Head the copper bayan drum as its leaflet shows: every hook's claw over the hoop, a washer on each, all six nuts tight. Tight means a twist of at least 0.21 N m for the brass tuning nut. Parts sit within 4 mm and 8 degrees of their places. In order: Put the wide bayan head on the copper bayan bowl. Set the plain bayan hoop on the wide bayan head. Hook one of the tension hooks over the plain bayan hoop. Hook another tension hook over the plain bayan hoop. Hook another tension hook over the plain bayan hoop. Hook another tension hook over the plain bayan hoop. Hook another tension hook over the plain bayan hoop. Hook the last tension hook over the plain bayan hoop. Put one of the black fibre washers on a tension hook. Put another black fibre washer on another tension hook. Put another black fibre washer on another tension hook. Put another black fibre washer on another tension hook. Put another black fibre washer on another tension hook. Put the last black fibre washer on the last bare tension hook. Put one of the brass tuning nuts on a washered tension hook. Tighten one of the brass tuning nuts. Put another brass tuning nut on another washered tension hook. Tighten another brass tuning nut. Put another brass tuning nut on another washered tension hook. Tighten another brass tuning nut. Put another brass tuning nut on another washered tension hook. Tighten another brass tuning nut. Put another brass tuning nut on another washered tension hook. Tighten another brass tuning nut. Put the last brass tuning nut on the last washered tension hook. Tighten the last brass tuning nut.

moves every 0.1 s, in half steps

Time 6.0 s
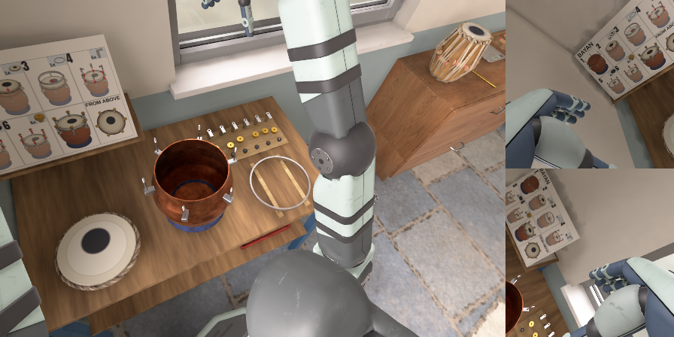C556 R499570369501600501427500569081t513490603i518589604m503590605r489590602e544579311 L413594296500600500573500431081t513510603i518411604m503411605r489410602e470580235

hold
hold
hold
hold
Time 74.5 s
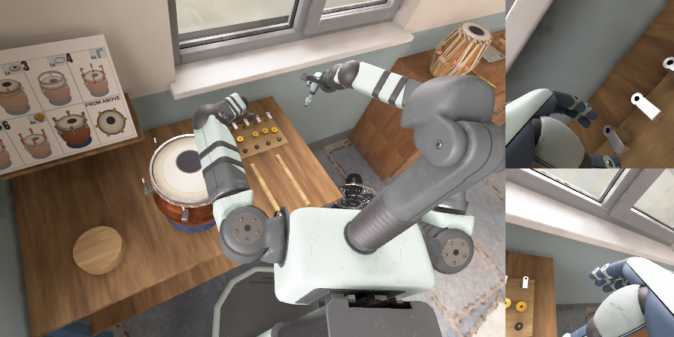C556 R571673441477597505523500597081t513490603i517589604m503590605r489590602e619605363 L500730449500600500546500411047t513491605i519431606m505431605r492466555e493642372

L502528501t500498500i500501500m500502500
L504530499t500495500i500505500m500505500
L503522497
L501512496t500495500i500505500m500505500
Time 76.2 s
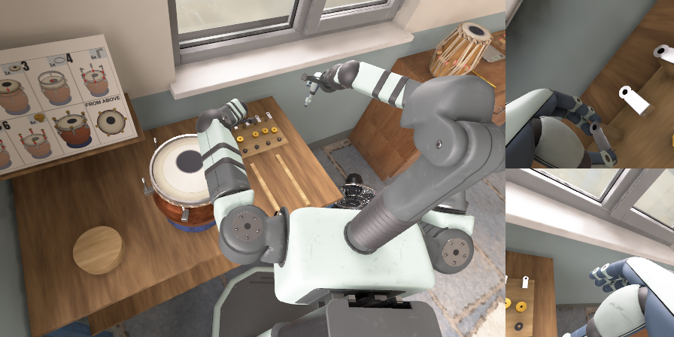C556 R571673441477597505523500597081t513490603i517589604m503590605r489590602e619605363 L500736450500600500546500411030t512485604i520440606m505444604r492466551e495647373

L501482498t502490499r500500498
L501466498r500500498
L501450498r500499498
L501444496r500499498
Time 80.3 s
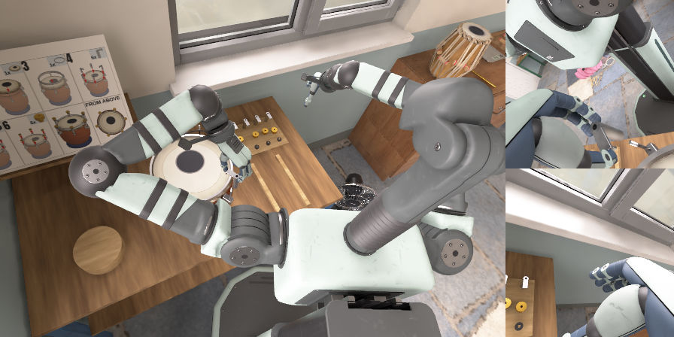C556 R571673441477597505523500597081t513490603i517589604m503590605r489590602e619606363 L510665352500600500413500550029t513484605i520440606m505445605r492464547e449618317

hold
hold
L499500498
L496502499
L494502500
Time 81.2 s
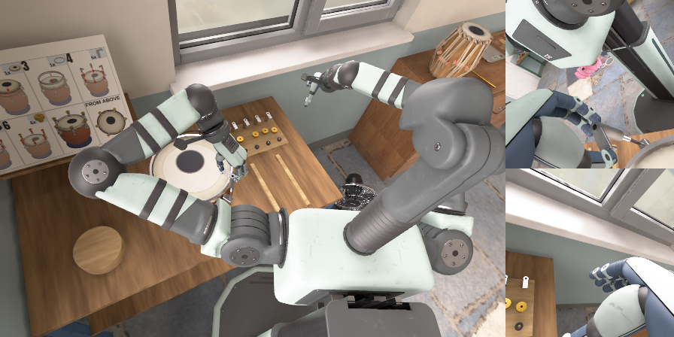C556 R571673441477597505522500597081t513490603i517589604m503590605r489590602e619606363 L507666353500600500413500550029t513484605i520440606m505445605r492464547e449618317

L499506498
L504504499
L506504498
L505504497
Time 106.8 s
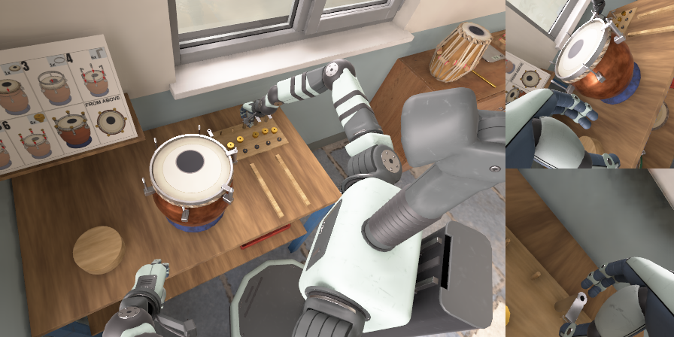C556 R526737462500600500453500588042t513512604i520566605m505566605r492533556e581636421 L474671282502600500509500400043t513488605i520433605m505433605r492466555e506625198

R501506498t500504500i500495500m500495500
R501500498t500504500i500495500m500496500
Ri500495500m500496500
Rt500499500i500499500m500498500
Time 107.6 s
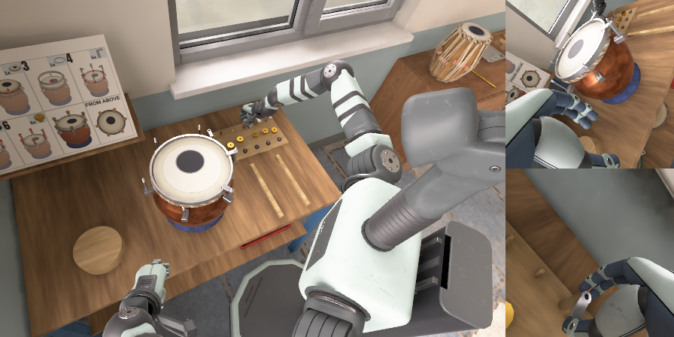C556 R526738462500600500453500588032t513516604i520561605m505561605r492533554e580636421 L474671281502600500509500400043t513488605i520433605m505433605r492466555e506625198

R499498498t501512498i499493499m500494499
Rt501511498r500500498
R499498498r500500498
Rr500500498
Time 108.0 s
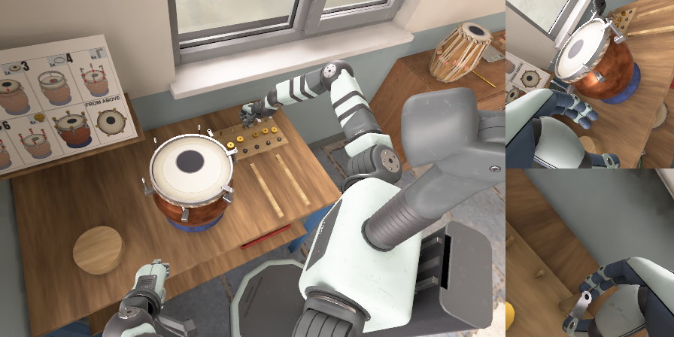C556 R525738462500600500453500588031t513517604i520560605m505561605r492533552e580636421 L474671281502600500509500400043t513488605i520433605m505433605r492466555e506625198

R501498498
R501496498m500494498r500500498
R502482499e511496501
R502466499
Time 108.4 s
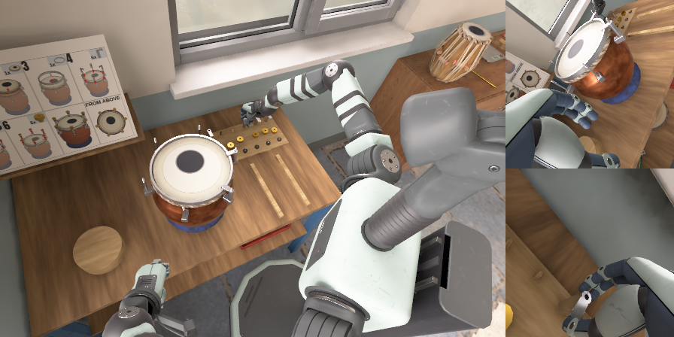C556 R525736462500600500453500588031t513517604i520560605m505560605r492533549e581636421 L474671282502600500509500400043t513488605i520433605m505433605r492466555e506625198

R501450498t500511498r500501498
R501442496
R498442492
R492442486500502500500
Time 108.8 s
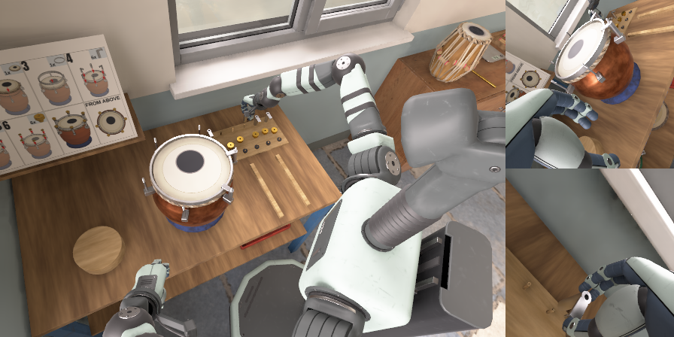C556 R525724461500600500453500588031t513517604i520560605m505560605r492534548e586630421 L474671281502600500509500400043t513488605i520433605m505433605r492466555e506625198

R483442473500504500500r500501499
R475438461500504500500
R466426447499506498500
R458416434499508498500
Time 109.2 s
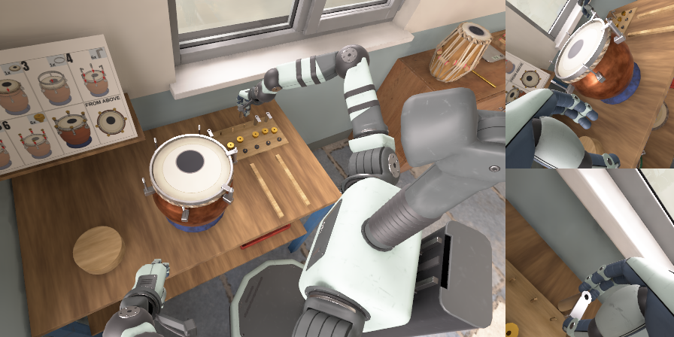C556 R518710451500600499457501590031t513517604i520560605m505560605r492535547e584621418 L474671282502600500509500400043t513488605i520433605m505433605r492466555e506625198

R452408428500508500500
R451404424500508500500e456446464
R451402422499508498500e452446457
R451402424499508498500
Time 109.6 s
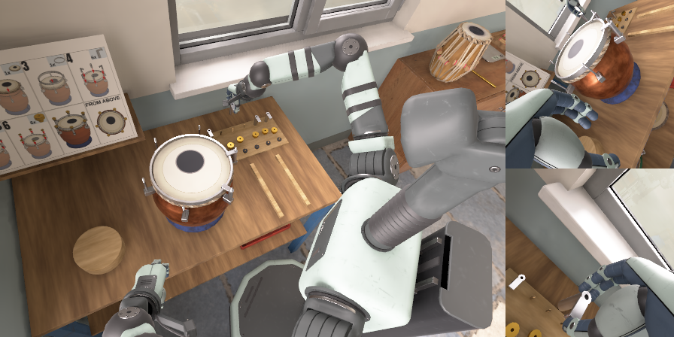C556 R507689435500600499462501593031t513517604i520560605m505560605r492535547e576609411 L474671281502600500509500400043t513488605i520433605m505433605r492466555e506625198

R449402424500510500500
R449404424500510500500
R451410424500508500500e447440415
R452418426500508500500e450442403
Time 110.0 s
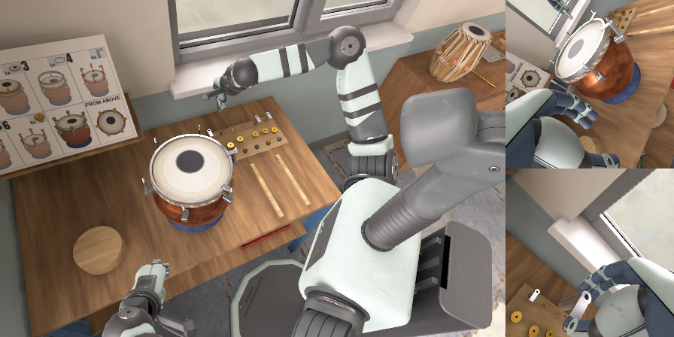C556 R496669419500600500469500595031t513517604i520560605m505560605r492535547e566596396 L474671281502600500509500400043t513488605i520433605m505433605r492466555e506625198

R455434431500506500500e453462413
R458454434499506498500e455478421
R463484446500506500500e455494437
R471510458500504500500
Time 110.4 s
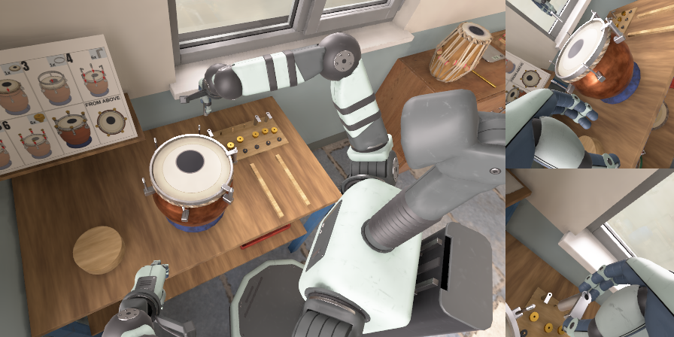C556 R486662405500600500474500596031t513517604i520560605m505560605r492535547e556590378 L474671281502600500509500400043t513488605i520433605m505433605r492466555e506625198

R483524473
R495526487
R501516496
hold
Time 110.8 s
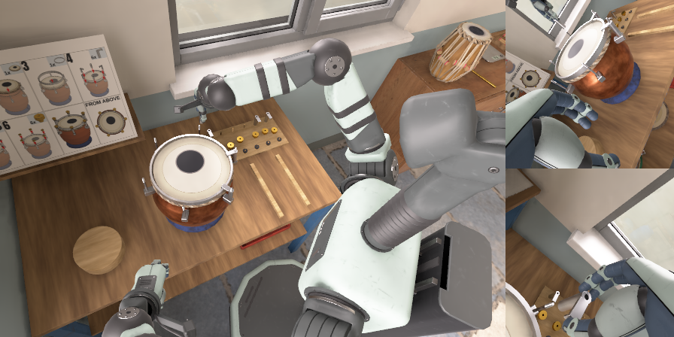C556 R484666402500600500474500596031t513517604i520560605m505560605r492535547e552592376 L474671281502600500509500400043t513488605i520433605m505433605r492466555e506625198

hold
hold
hold
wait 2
R505500503
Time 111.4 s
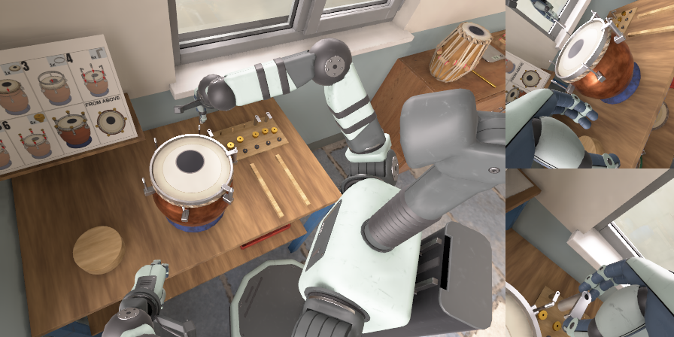C556 R484666402500600500474500596031t513517604i520560605m505560605r492535547e552592376 L474671281502600500509500400043t513488605i520433605m505433605r492466555e506625198

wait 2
R502498501
hold
R502500499
R499502496499502502500
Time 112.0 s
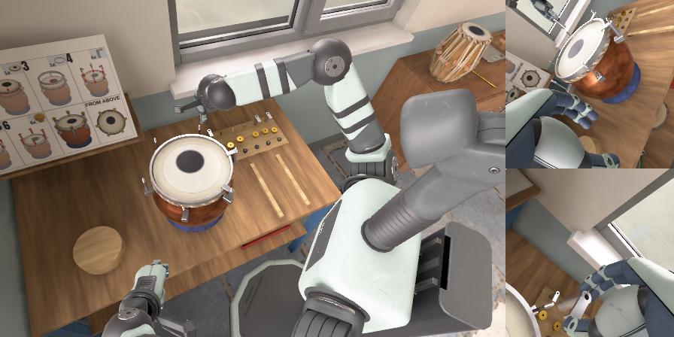C556 R484666402500600500474500596031t513517604i520560605m505560605r492535547e552593376 L474671281502600500509500400043t513488605i520433605m505433605r492466555e506625198

R495502495
R495504495499500502500
R497506497
R498506499499500502500
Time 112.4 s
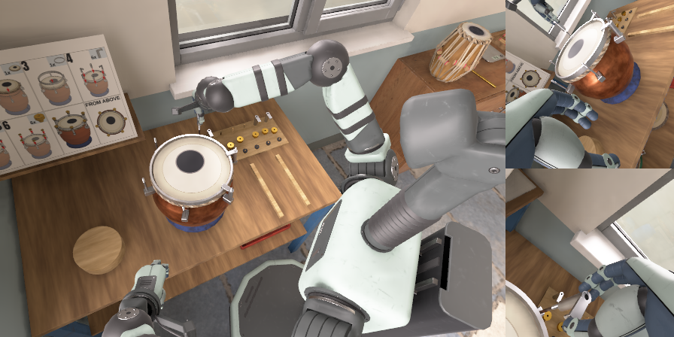C556 R483668401499600499474501597031t513517604i520560605m505560605r492535547e551593376 L474671281502600500509500400043t513488605i520433605m505433605r492466555e506625198

R501506502
R503506503
R505504505
R505504505
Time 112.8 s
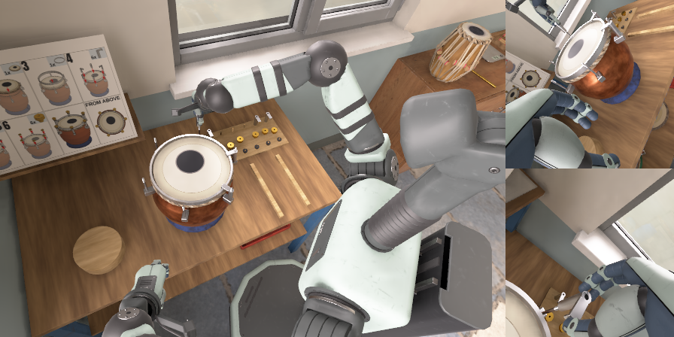C556 R482669402498600498474501597031t513517604i520560605m505560605r492535547e551594377 L474671281502600500509500400043t513488605i520433605m505433605r492466555e506625198

hold
R505502503
R505502503
R505504503
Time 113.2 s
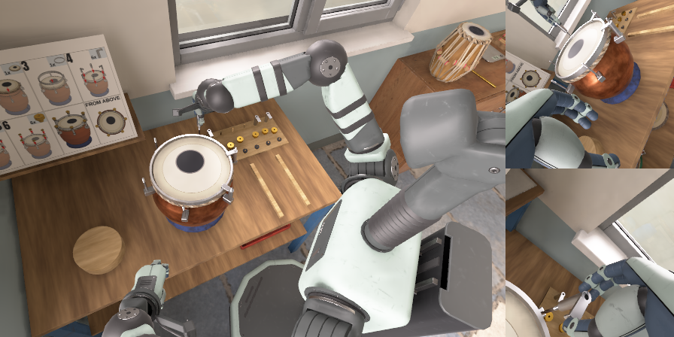C556 R483670402498600498474501597031t513517604i520560605m505560605r492535547e551594377 L474671281502600500509500400043t513488605i520433605m505433605r492466555e506625198

R502506501
R502506499
hold
hold
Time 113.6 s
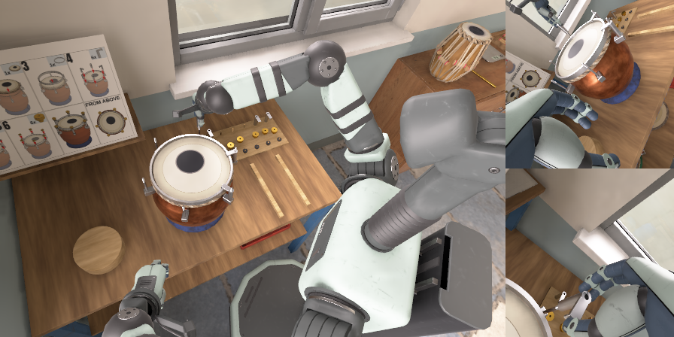C556 R483671402498600498474501597031t513517604i520560605m505560605r492535547e551595378 L474671281502600500509500400043t513488605i520433605m505433605r492466555e506625198

hold
hold
R502510501501508502500
R501524502501518502500
R500538500500526500500
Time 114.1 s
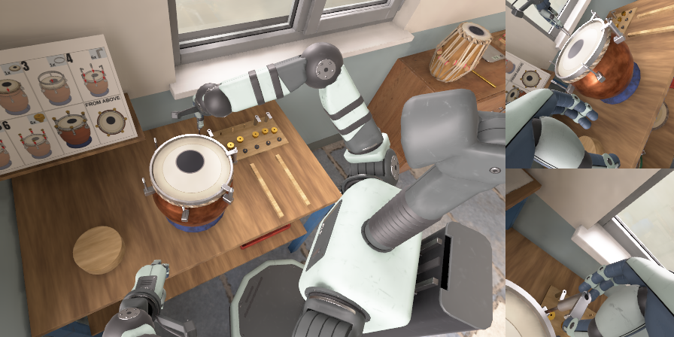C556 R482673402497600498480501598031t513517604i520560605m505560605r492535547e548596377 L474671281502600500509500400043t513488605i520433605m505433605r492466555e506625198

R500544500500530500500
R500544500500526500500e463530477
R502540501500518500500e470524481
R504532501e481520492
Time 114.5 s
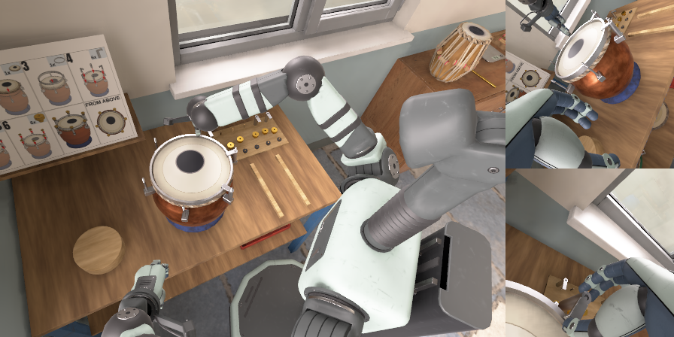C556 R482683402498600499499501600031t513516604i520560605m505560605r492535547e541602373 L474671281502600500509500400043t513488605i520433605m505433605r492466555e506625198

R502522501
R502510501
hold
hold
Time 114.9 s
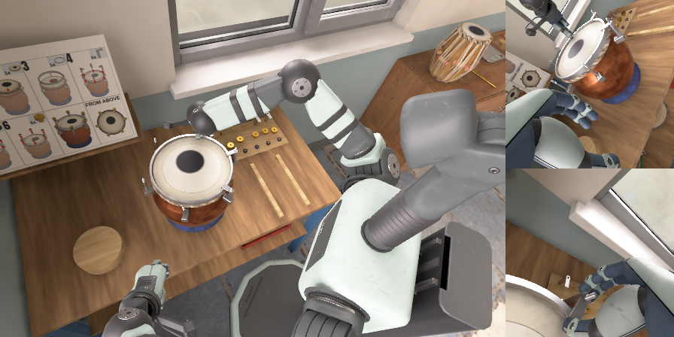C556 R482686402497600499499501600031t513516604i520560605m505560605r492535547e540604373 L474671281502600500509500400043t513488605i520433605m505433605r492466555e506625198

Rt500506499i500497499m500497499
Rt500499500i500499500m500499500
Ri500501500m500501500
hold
Rt501500500i500501500m500502500
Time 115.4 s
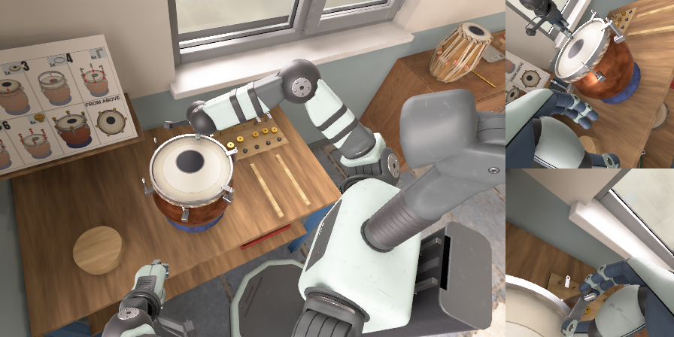C556 R482686402497600499499501600034t513514605i520561605m505561605r492535547e540604373 L474671281502600500509500400043t513488605i520433605m505433605r492466555e506625198

Rt500499500i500502500
R504500501t500495500i500506500m500505500
Rr500499504
Rt500498500r500499506
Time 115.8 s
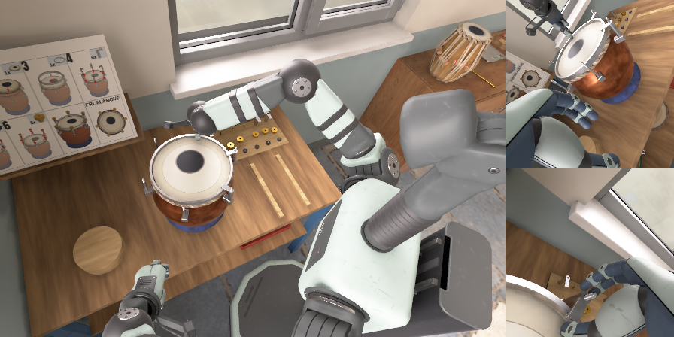C556 R482686402497600499499501600042t513511605i520566606m505565605r492535547e540604373 L474671281502600500509500400043t513488605i520433605m505433605r492466555e506625198

Rr500499506
R502488499t500501500r500500505
R504470499r500500503
R505448505t500499500i500502500m500503500
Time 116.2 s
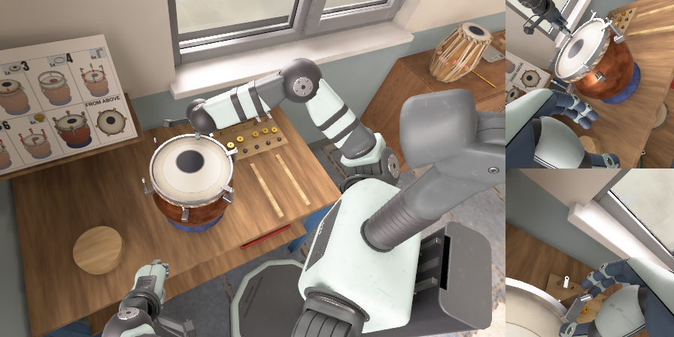C556 R482683402497600499500501600043t513511605i520567605m505567605r492534554e541603373 L474671281502600500509500400043t513488605i520433605m505433605r492466555e506625198

R506432515500498500500
R512436545500494500500
R520460586500488500500t500499500
R526488615500482500500
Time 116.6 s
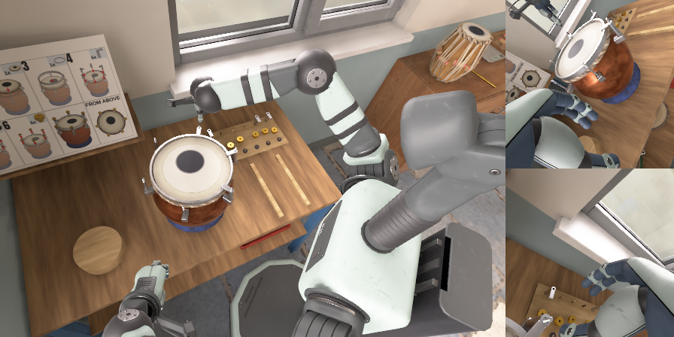C556 R484671411498600499495501600046t513510605i520569605m505569605r492534555e547597376 L474671281502600501509500400043t513488605i520433605m505433605r492466555e506625198

R529508627500478500500
R526534615500476500500
R519570590502476499500
R514602562502476499500
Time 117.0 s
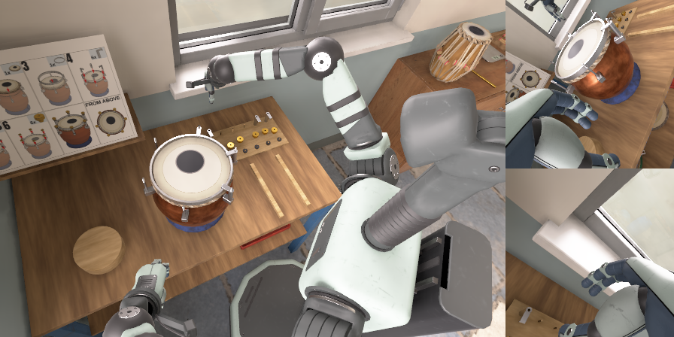C556 R489679436499600499478501597047t513510605i520569605m505569605r492534555e553601390 L474671281502600500509500400043t513488605i520433605m505433605r492466555e506625198

R507618535502478499500
R505624519502480501500
R503622512501482502500
R504612507500484500500
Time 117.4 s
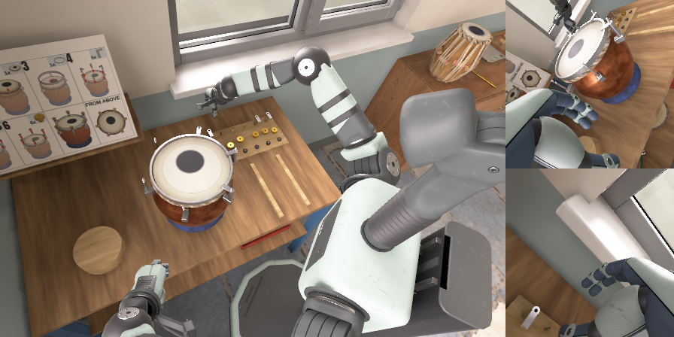C556 R489706442499600500463500593047t513510605i520569605m505569605r492534555e551614399 L474671281502600500509500400043t513488605i520433605m505433605r492466555e506625198

R504598507500486500500
R503584505501488502500
R502570501
R502554499
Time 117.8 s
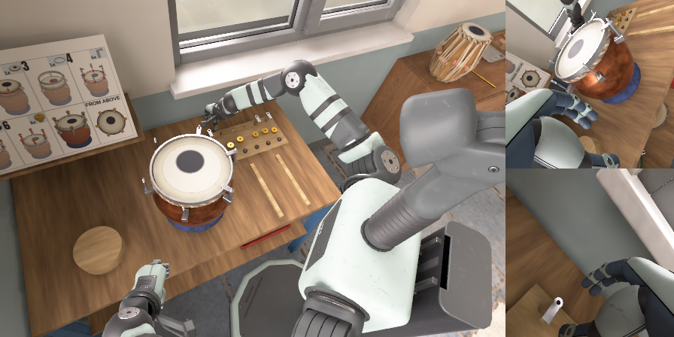C556 R490725443500600500455500589047t513510605i520569605m505569605r492534555e548627402 L474671281502600500509500400043t513488605i520433605m505433605r492466555e506625198

R502540499500498500500
R502526499
hold
hold
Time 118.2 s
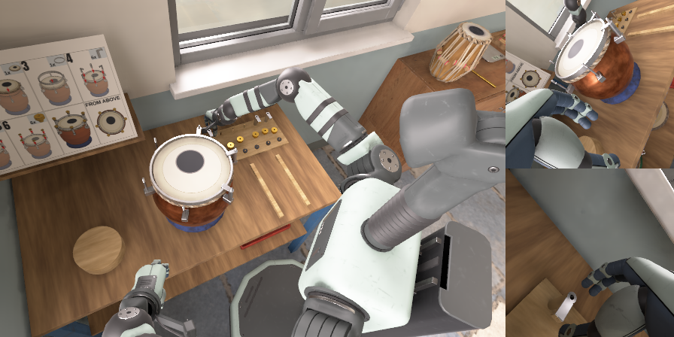C556 R490731443500600500454500589047t513510605i520569605m505569605r492534555e546631402 L474671281502600500509500400043t513488605i520433605m505433605r492466555e506625198

hold
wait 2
R500498500
hold
R501498498
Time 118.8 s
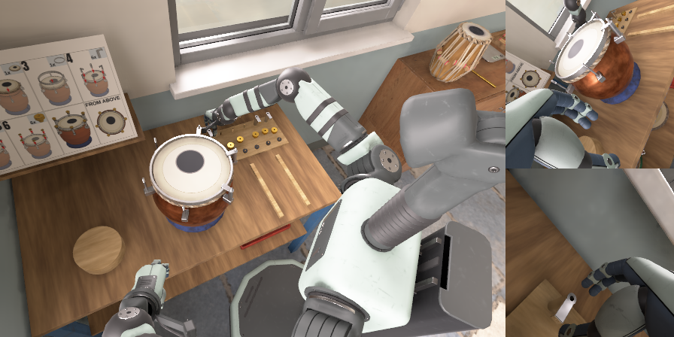C556 R490731443500600500454500589047t513510605i520569605m505569605r492534555e546631402 L474671281502600500509500400043t513488605i520433605m505433605r492466555e506625198

hold
hold
R499516502500504500500
R497530505t500502500i500498500m500498500
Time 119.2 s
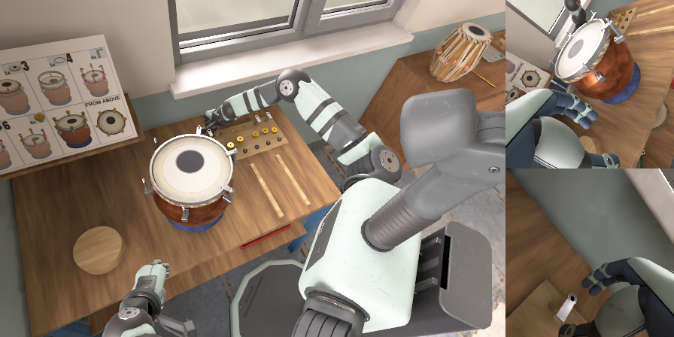C556 R489732443500600500456500590047t513510605i520569605m505569605r492534555e545633401 L474671281502600500509500400043t513488605i520433605m505433605r492466555e506625198

R497532503502504499500t500505500i500495500m500495500
R498526501
R502514499t500505500i500495500m500495500
Rt500504500i500495500m500495500
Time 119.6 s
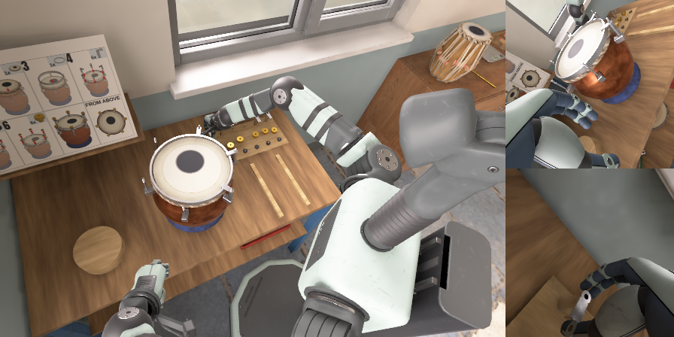C556 R489738443500600501457500590038t513514605i520564605m505564605r492534555e543638400 L474671281502600500509500400043t513488605i520433605m505433605r492466555e506625198

Rt500504500i500494500m500495500
Rt500504500i500494500m500495500
Rt500499500i500499500m500495500
Rt500505499i499498499m500499499
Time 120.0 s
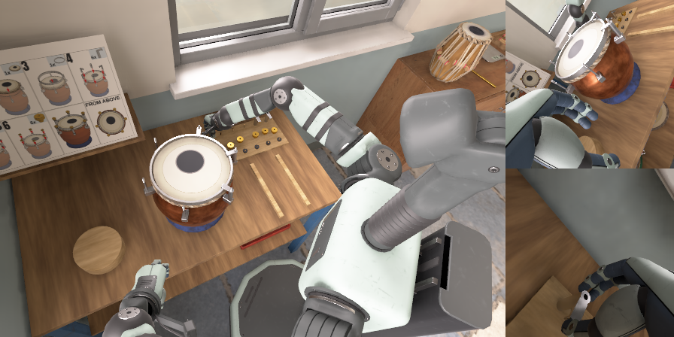C556 R489738443500600501457499590033t513515605i520560606m505560606r492534555e543638400 L474671281502600500509500400043t513488605i520433605m505433605r492466555e506625198

R502496499t501510498i499496499m500498499r500500499
R502482499t501513498i499495499r500500497
R502466499t501509498
R504452499
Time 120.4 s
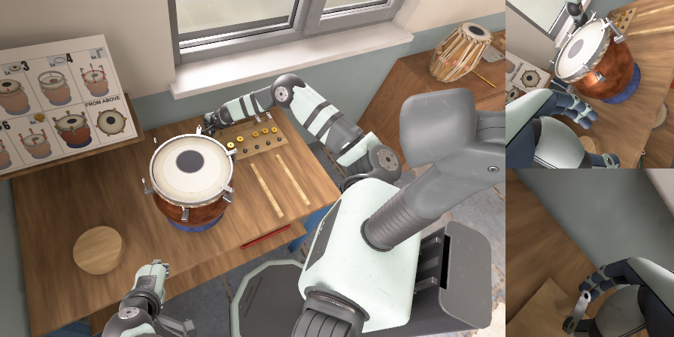C556 R488734443500600501457499590031t513517604i520561606m505560605r492534553e544635401 L474671281502600500509500400043t513488605i520433605m505433605r492466555e506625198

R504442499500498500500r500500498
R502438499500494500500r500500498e520458507
R501438498500488500500t500509499i499493499m500496499r500500498
R502432491500478500500t501510499r500500498
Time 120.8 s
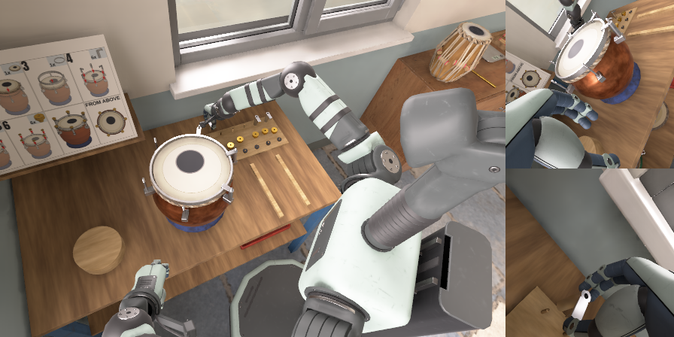C556 R489722443500600501453499588031t513517604i520561606m505560605r492534550e548625402 L474671281502600500509500400043t513488605i520433605m505433605r492466555e506625198

R501420487500468500500t501511498r500500498
R500404485500456500500t501512498i499492498m501495499r500501498
R502390483500448500500
R503380479498444501500
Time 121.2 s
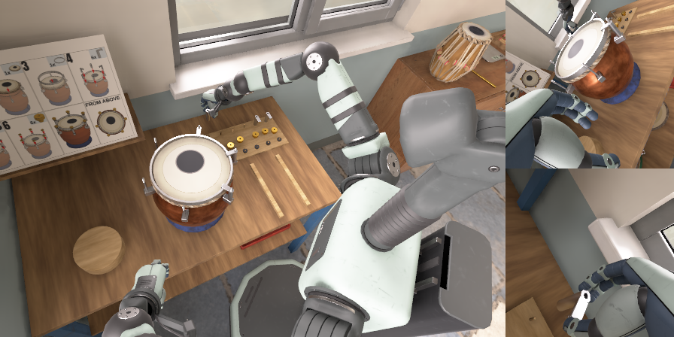C556 R488702440500600501428499570030t512517604i520561606m505559605r492535548e560610403 L474671281502600500509500400043t513488605i520433605m505433605r492466555e506625198

R502378477498442501500
R500382475500440500500r500501499
R499388471500440500500
R498400459500440500500
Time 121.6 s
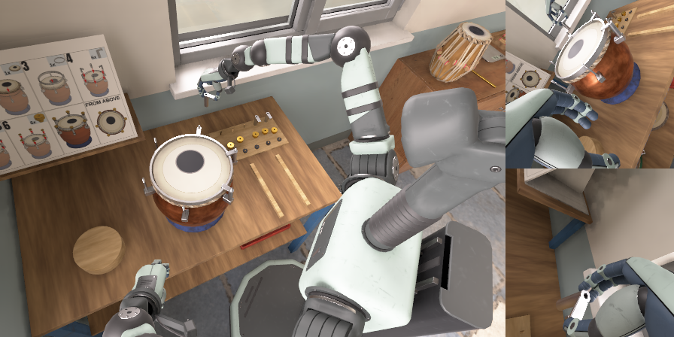C556 R488677434499600500405499532030t512517604i520561605m505559605r492536547e572599401 L474671281502600500509500400043t513488605i520433605m505433605r492466555e506625198

R499416447500440500500
R496436431500440500500
R493452419500442500500
R492470405499442498500
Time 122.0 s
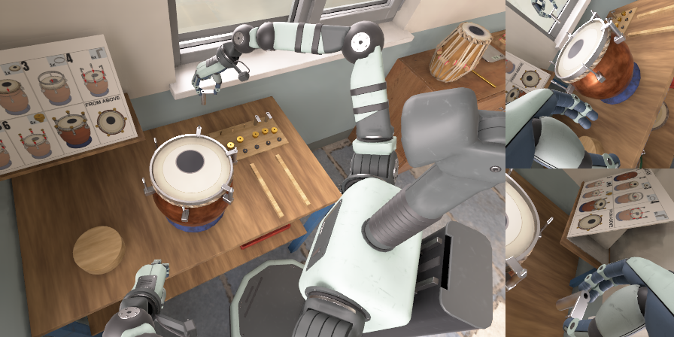C556 R487662420499600501401499487030t512517604i520561605m505559605r492536547e576594398 L474671281502600500509500400043t513488605i520433605m505433605r492466555e506625198

R491484393499442498500
R491496385500440500500
R491502378500440500500t502512498
R491504376500442500500e465506486
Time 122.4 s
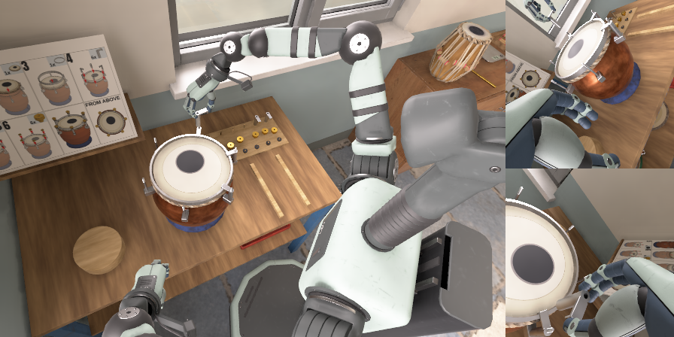C556 R484660395500600501416500445030t512517604i520561605m505559605r492536547e572592394 L474671281502600500509500400043t513488605i520433605m505433605r492466555e506625198

R491506376498442501500e459508484
R491506378498442501500e450508476
R489504379500440500500
R490504383500442500500
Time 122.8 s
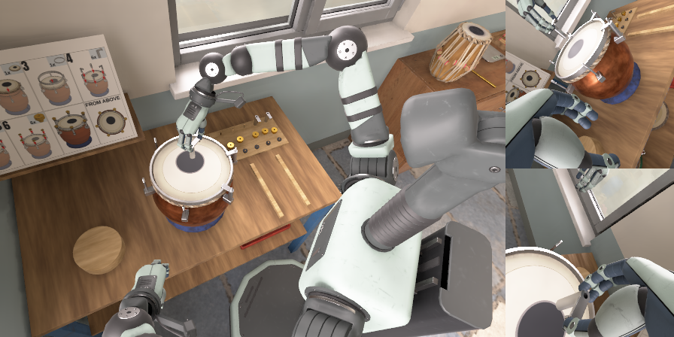C556 R481662365500600501453501412030t513517604i520561605m505559605r492536547e559594387 L474671281502600500509500400043t513488605i520433605m505433605r492466555e506625198

R491504387500446500500
R492504399498452501500
R494502413498458499500
R496504429500466500500
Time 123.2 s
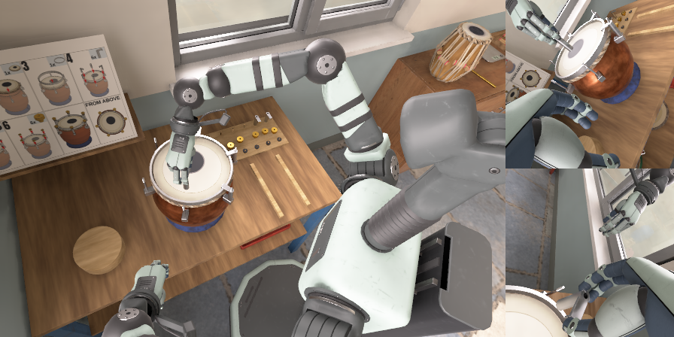C556 R479663346500600500483500401030t513517604i520561605m505559605r492536547e550597380 L474671281502600500509500400043t513488605i520433605m505433605r492466555e506625198

R498508443500472500500
R501516463498480501500
R503520479498488501500
R502512493
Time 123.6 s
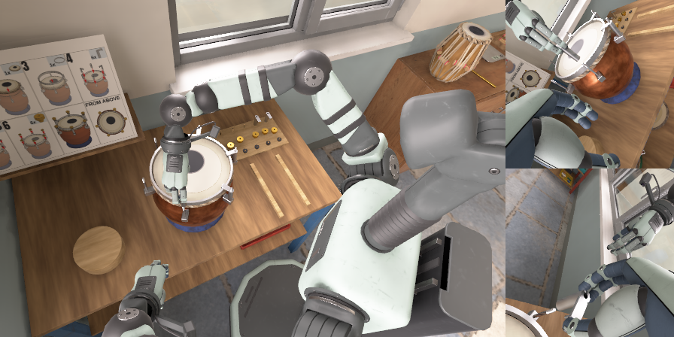C556 R478666336500600500499500400030t513517604i520561605m505559605r492536547e544600376 L474671281502600500509500400043t513488605i520433605m505433605r492466555e506625198

R502504499
hold
R504498501
hold
hold
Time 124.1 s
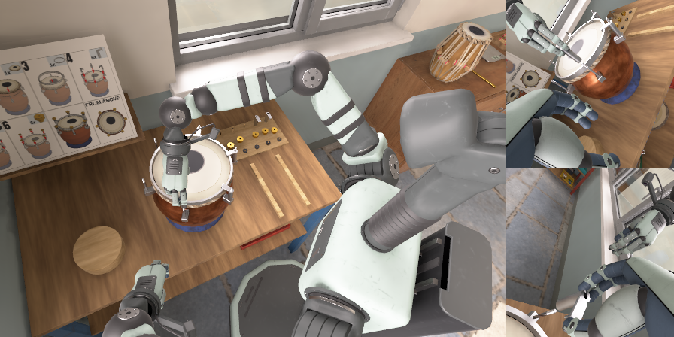C556 R478667336500600500500500400030t513517604i520561605m505559605r492536547e544600376 L474671281502600500509500400043t513488605i520433605m505433605r492466555e506625198

hold
R505498503
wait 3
R503500503
R502502508
